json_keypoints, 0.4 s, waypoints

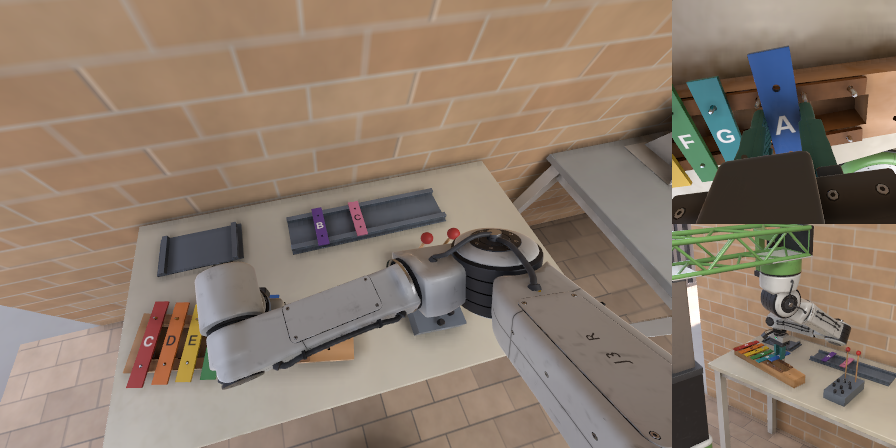R 588 340 865, 0 0 -100, 7 -100 0, 29. Base. Camera 509 199 1422, 51 3 -86, 5 -100 0
{"arm": {"points": [588.3, 340.3, 985.1, 586.2, 364.6, 865.1, 589.6, 315.9, 865.1]}, "base": [0.0, 0.0, 0.000]}

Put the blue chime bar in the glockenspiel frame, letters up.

{"arm": {"points": [563.8, 363.8, 982.5, 562.9, 373.9, 862.5, 564.1, 353.9, 862.5]}, "base": [0.0, -0.3, 0.000]}
